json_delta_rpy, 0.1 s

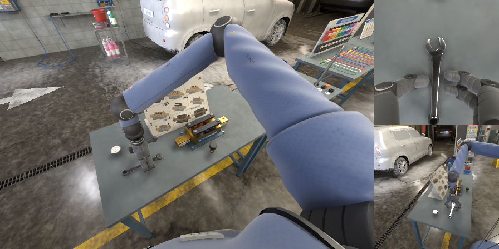R 553 83 7, -7 -2 -100, -97 -25 7, 29, tips 0 -26 159, 15 25 160, -15 25 160. Base. Head -15 46. Camera 135 -24 695, 67 -18 -72, -26 -97 0

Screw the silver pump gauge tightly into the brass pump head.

{"arm": {"position": {"x": -0.1, "y": 0.2, "z": 8.2}, "rotation": {"roll": 0.3, "pitch": -1.1, "yaw": 0.0}}}
